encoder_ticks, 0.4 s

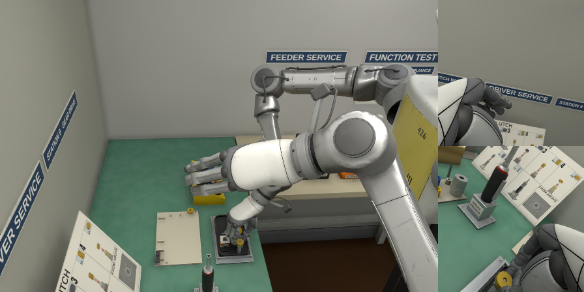R joints 74 40 -120 117 4 -56 114, 517 -42 870, 3 2 -100, 91 42 3, 8, tips 17 38 133, 18 69 136, 6 56 131, -11 45 61. L joints 45 75 -7 135 68 -79 105, 586 264 1394, 34 -66 -67, -90 -43 -3, 104, tips 9 10 133, 25 -112 135, 7 -113 135, -11 -113 131. Torso joints 833. Camera 600 762 1776, 0 -83 -56, -100 -2 4
2892,2500,680,3375,2089,1413,3344,8,17,38,133,18,69,136,6,56,131,-11,45,61,2562,2900,1972,3581,2826,1150,3242,104,9,10,133,25,-112,135,7,-113,135,-11,-113,131,833

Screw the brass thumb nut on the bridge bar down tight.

2844,2410,766,3384,2263,1095,3537,0,19,73,116,21,41,124,6,47,126,-11,47,60,2561,2899,1972,3578,2826,1151,3240,104,9,10,133,25,-112,135,7,-113,135,-11,-113,131,832
